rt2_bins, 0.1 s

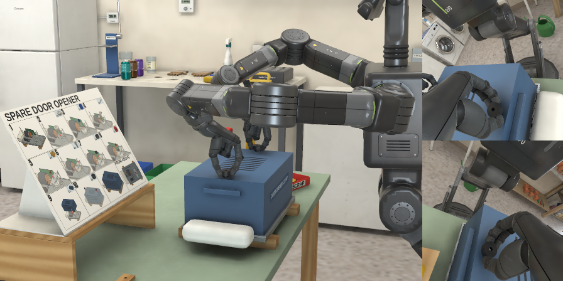R 392 -79 200, 0 -1 -100, -94 35 -1, 17, tips 14 30 124, 24 64 125, 6 62 124, -10 42 56, -22 42 51. L 419 220 201, 0 -1 -100, 80 60 0, 18, tips 16 -31 124, 24 -62 126, 7 -65 125, -10 -42 56, -22 -42 51. Base. Camera 76 1725 630, 24 -95 -22, -97 -24 0

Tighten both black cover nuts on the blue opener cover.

0 128 128 128 128 128 107 248 126 120 132 129 132 130 128 131 129 128 128 128 128 128 128 128 128 128 127 128 107 248 128 136 132 129 123 130 128 124 130 128 128 128 128 128 128 128 128 128
